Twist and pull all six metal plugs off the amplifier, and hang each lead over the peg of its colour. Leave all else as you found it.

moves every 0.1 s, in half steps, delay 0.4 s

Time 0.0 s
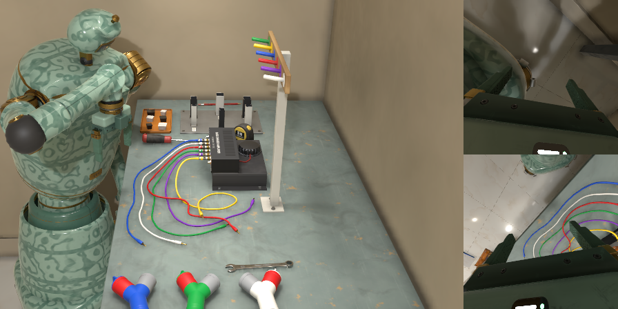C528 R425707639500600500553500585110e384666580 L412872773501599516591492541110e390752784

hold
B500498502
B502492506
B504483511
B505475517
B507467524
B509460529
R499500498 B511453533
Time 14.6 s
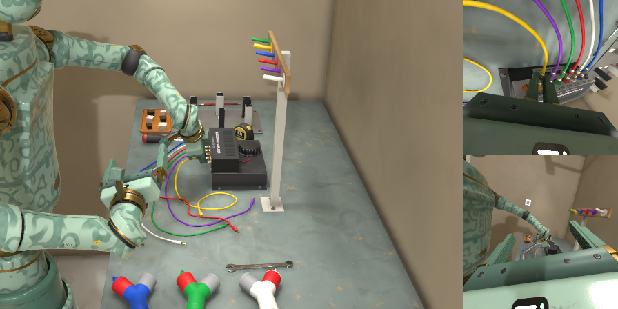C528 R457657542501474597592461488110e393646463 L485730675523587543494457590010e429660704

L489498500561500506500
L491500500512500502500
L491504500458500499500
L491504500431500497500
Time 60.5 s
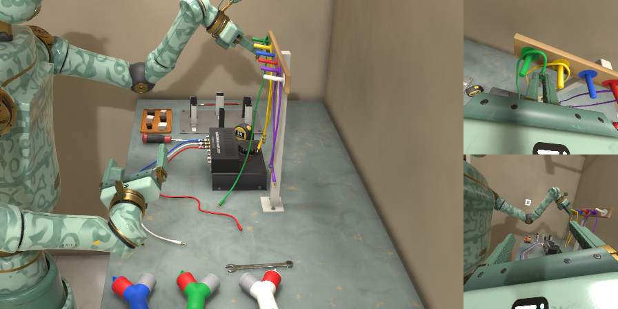C528 R457657542501474597592461489110e393646463 L525642666583556507513493401010e438667680

L495588448481514491500e449566494
L497592453486510493500e451558488
L499598457489506496500e453552483
L499598463492504497500
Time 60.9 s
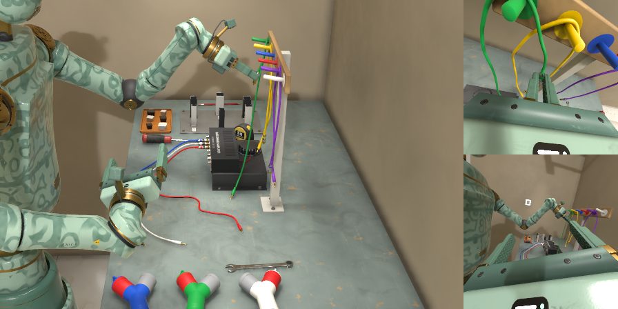C528 R457657542501474597592461489110e393646463 L524657658586550488500478402010e430682682

L498598490497502497500
L498592525501502497500
L496574561506502499500e462512543
L495556583509502500500e468500551
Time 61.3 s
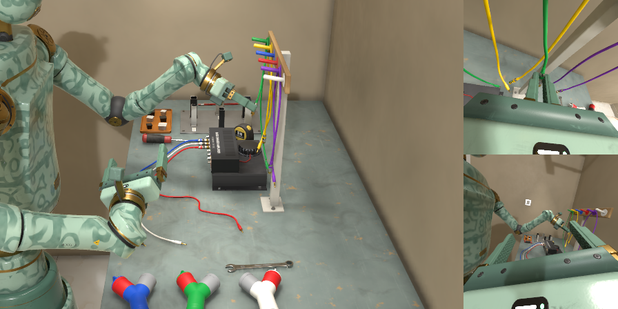C528 R457657542501474597592461489110e393646463 L523677647587543476491467406010e419695679

L495538579509502500500e475494548
L496526561507500501500
L499514533
hold
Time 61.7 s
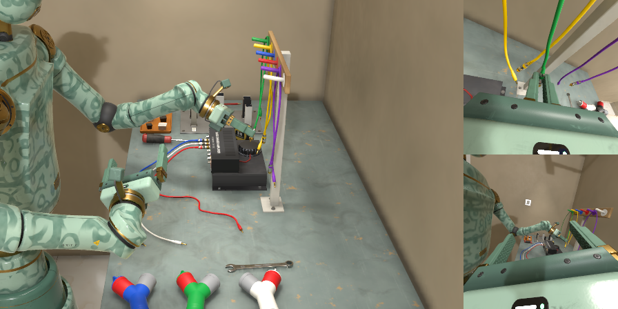C528 R457657542501474597592461489110e393646463 L523696651587542475489467406010e411700684

hold
hold
hold
hold
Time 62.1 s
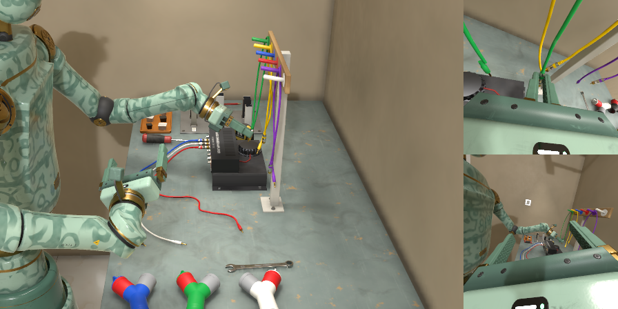C528 R457657542501474597592461489110e393646463 L522702664587543477488472405010e407699692

hold
hold
hold
hold
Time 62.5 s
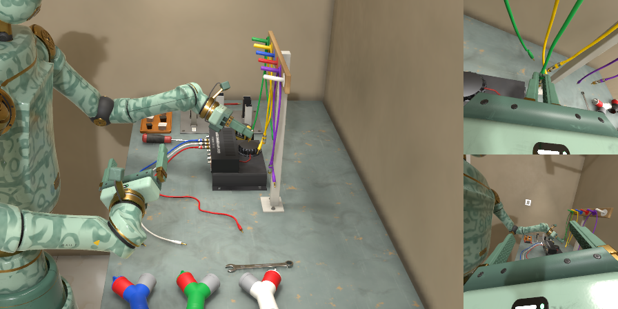C528 R457657542501474597592461489110e393646463 L522702664587543477489472405010e407699692

hold
hold
hold
hold
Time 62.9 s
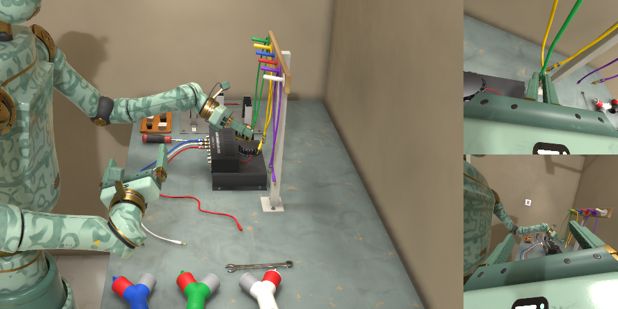C528 R457657542501474597592461489110e393646463 L522702664587543477489472405010e407699692

hold
hold
hold
hold
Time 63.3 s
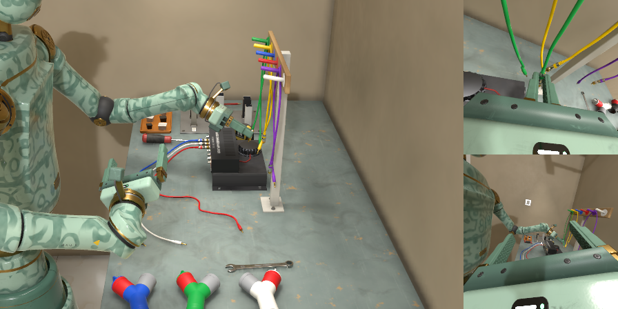C528 R457657542501474597592461489110e393646463 L522702664587543477489472405010e407699692

hold
hold
hold
hold
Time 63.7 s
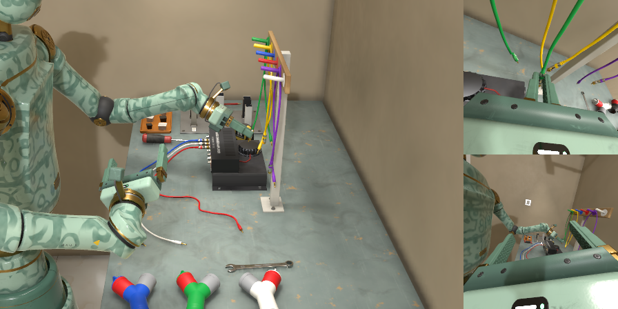C528 R457657542501474597592461489110e393646463 L522702664587543477489472405010e407699692

hold
hold
hold
L498500501500500500517
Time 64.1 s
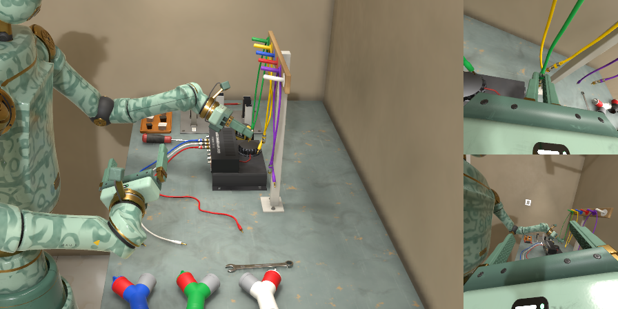C528 R457657542501474597592461489110e393646463 L522702664587543477489472405010e407699692

hold
hold
hold
L500498500e502492514
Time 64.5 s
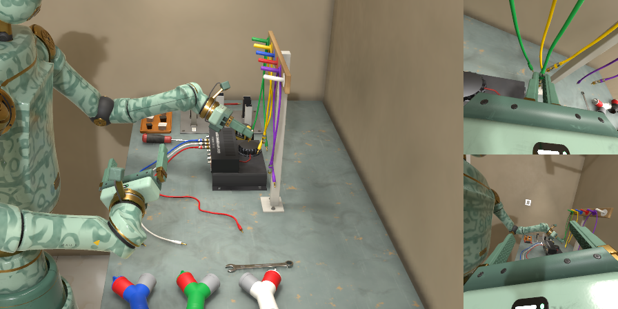C528 R457657542501474597592461489110e393646463 L522702664587543477489472405010e407699692

L499496498e505474541
Le508456558
L500498500500502500500e508448560
L500498500e511446554
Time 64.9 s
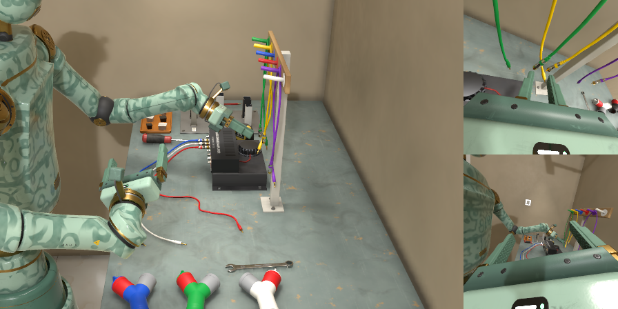C528 R457657542501474597592461489110e393646463 L522702664587543477489472405027e407699692

L499498498e513446549
L499496498e514444542
L499496498502502499500e513444536
Le514446531
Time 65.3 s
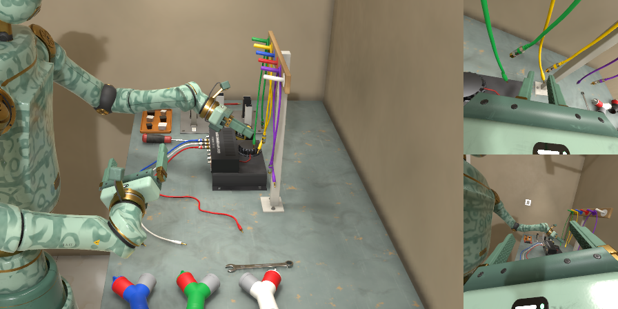C528 R457657542501474597592461489110e393646463 L522702664587544477489472405027e408691702

Le514448527
L482496499493494499500e495478519
L457490497485482496500e468520512
L431488497477468493500e446554502
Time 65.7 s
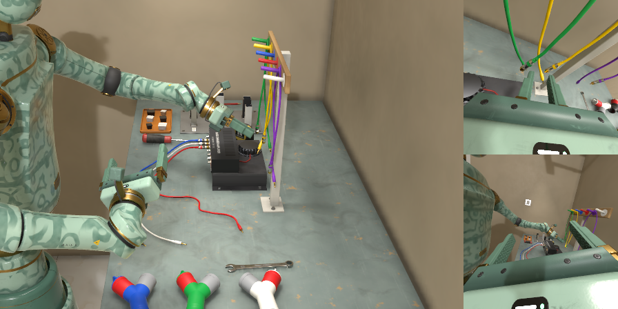C528 R457657542501474597592461489110e393646463 L522702664587544477489472405027e411680710

L414484498471456489500
L419486505467450488500
L437492510464450487500
L455502517466448487500
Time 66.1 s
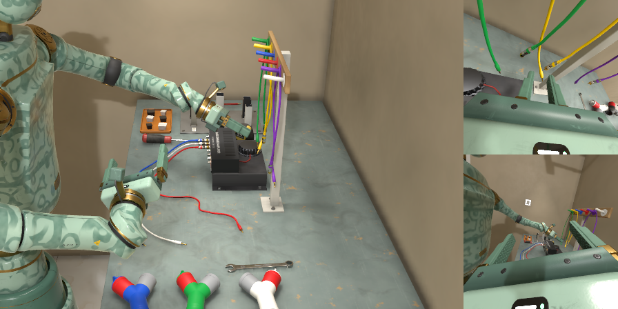C528 R457657542501474597592461489110e393646463 L518701664589542480494468406027e410676715

L466508521467448488500
L472512521467448488500
L472512521467448488500
L472514521467448488500
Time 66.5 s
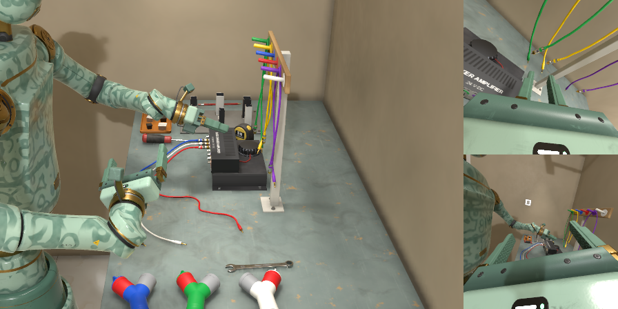C528 R457657542501474597592461489110e393646463 L502699664595532502520446418027e397691710

L471514519467448488500
L471514519467448488500
L471514519467448490500
L471514519466448491500
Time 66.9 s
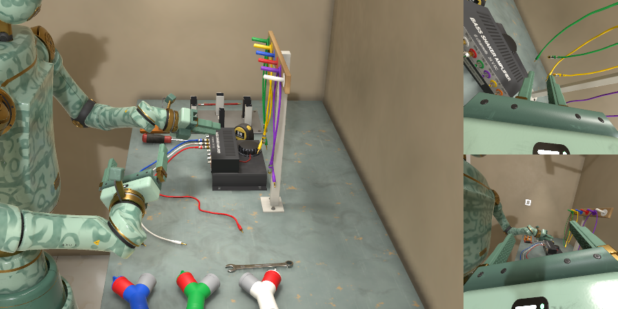C528 R457657542501474597592461489110e393646463 L496701668592528529540426445027e391705695

L469514518466450491500
L469514518467450490500
L470516515467450490500
L471516515465448489500
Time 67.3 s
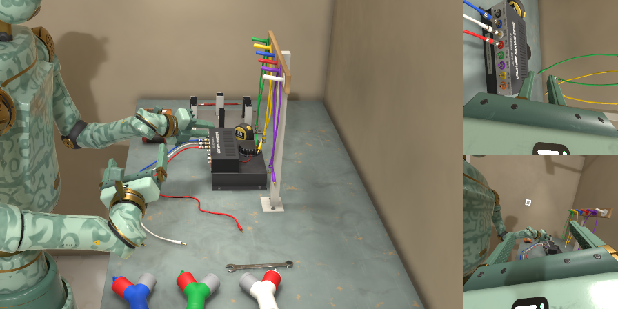C528 R457657542501474597592461489110e393646463 L490703672579531553546413482027e388713675

L472518516465448489500e526486439
L482528523466450491500e535484474
L494544531467452490500e540484487
L506556534469454489500e541484493
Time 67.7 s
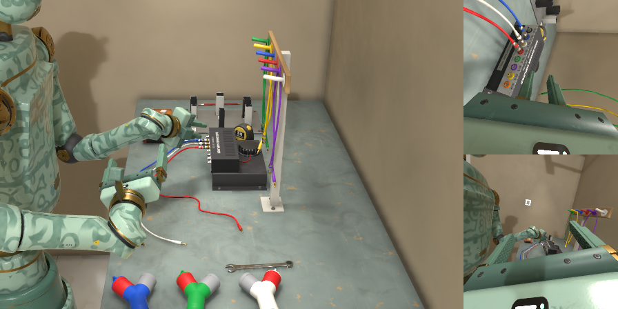C528 R457657542501474597592461489110e393646463 L484705675560541569538410520027e389714655

L513562536470458491500e541482495
L514552531477468493500
L510536522485478496500
L505518511490488498500
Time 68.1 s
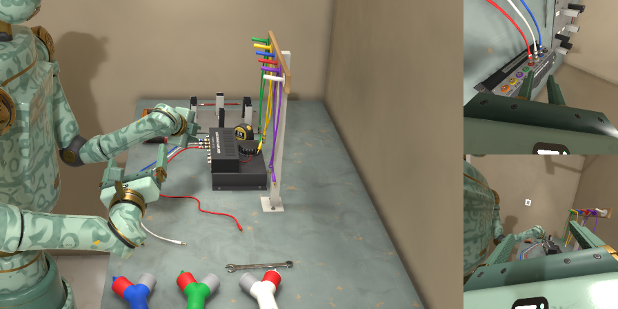C528 R457657542501474597592461489110e393646463 L481711681536555575517417553027e396711647

hold
L500500500
hold
hold
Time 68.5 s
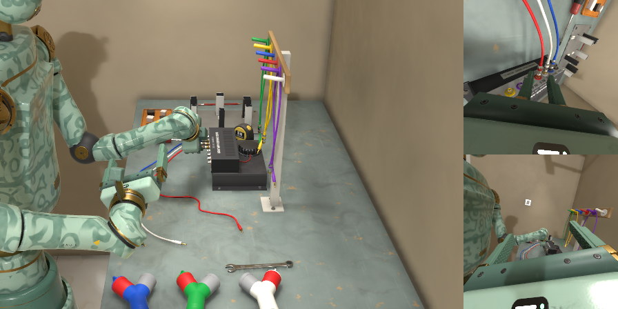C528 R457657542501474597592461488110e393646463 L484722688521566572497427568027e403708646

hold
hold
hold
hold
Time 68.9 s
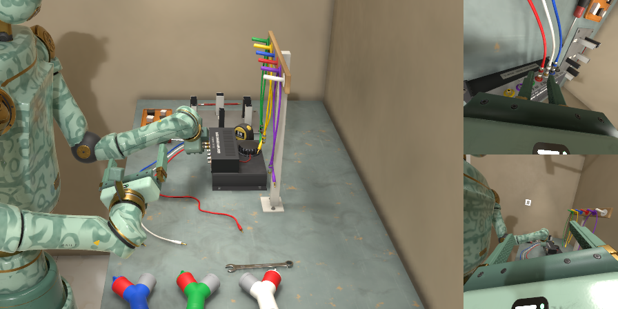C528 R457657542501474597592461489110e393646463 L484723688520568571496428570027e404707646

hold
hold
hold
L505514515
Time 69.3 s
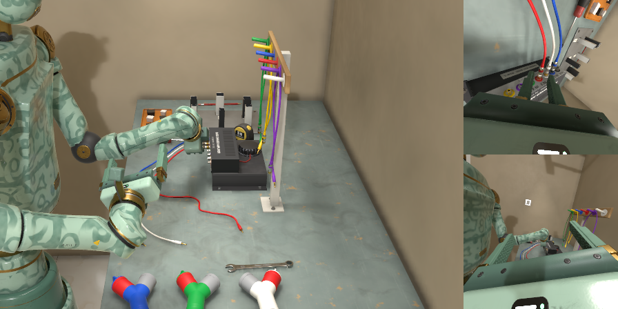C528 R457657542501474597592461489110e393646463 L484723688520568571496428569027e404707646

L509528531
L509528531499500498500
L506518519499500498473
L501508508
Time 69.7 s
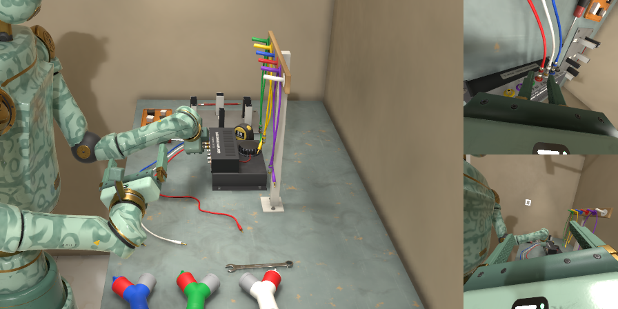C528 R457657542501474597592461489110e393646463 L484723688520568571496428569027e404707646

hold
hold
L498500501497500499500
L496502500478500499500
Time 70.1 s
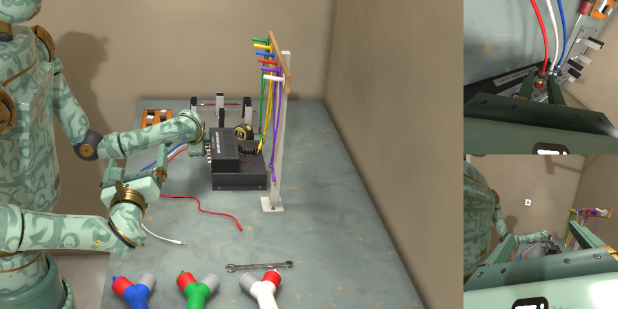C528 R457657542501474597592461489110e393646463 L486728693520568571495428570026e404708650

L493504499455500498500
L490504498445500498500
L489504496454500498500
L489502500499498503500e496502502
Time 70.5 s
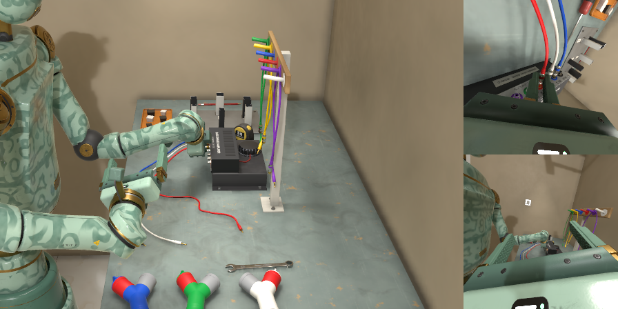C528 R457657542501474597592461489110e393646463 L486729694521568570495429570010e404708651

L490500502546498506500e472518516
L489498505569500507500e467522523
L490498502573500507500e475516522
L490496502573500507500
